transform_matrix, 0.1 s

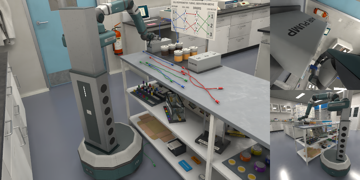R 814 -71 922, 72 -62 -31, 67 74 7, 2, tips 18 34 106, 19 57 108, 7 46 62. Base. Camera -1040 -1136 1437, 71 55 -44, 58 -81 -8
matrix: -0.183 0.673 0.717 0.814 0.263 0.736 -0.624 -0.071 -0.947 0.075 -0.312 0.922; gripper: 0.002; thumb: 0.018 0.034 0.106; index: 0.019 0.057 0.108; middle: 0.007 0.046 0.062
base: 0.000 0.000 0.000

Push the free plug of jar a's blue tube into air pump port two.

matrix: -0.219 0.683 0.697 0.814 0.304 0.727 -0.616 -0.072 -0.927 0.077 -0.367 0.915; gripper: 0.000; thumb: 0.020 0.044 0.102; index: 0.020 0.046 0.102; middle: 0.007 0.045 0.063
